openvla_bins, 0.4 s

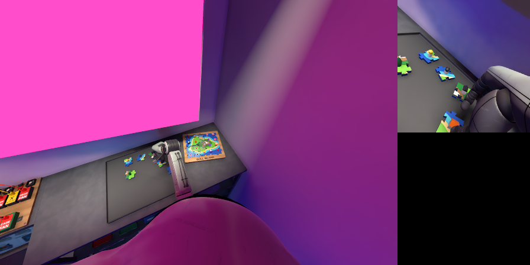R -259 173 903, -10 71 70, -67 -57 47, 19, tips 20 28 149, 20 83 150, 8 51 85, -14 48 78. Base. Head 9 50. Camera 868, 0 -65 -76

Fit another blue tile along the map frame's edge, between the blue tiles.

129 131 130 130 122 128 40 128 128 128 128 128 128 128 129 129 128 128 128 128 128 128 128 128
